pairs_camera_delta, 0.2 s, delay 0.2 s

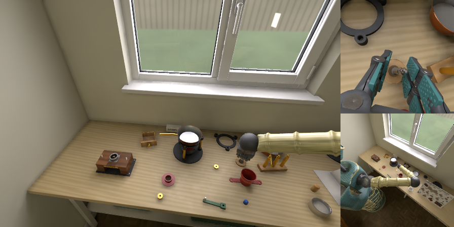R 422 237 885, 29 46 84, 82 33 -46, 32. Base. Camera 785, 0 -81 -59

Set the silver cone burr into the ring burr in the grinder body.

position x=+0 y=+0 z=+0 grip=-32 | base forward=+0 left=+0 turn_left=+0.0
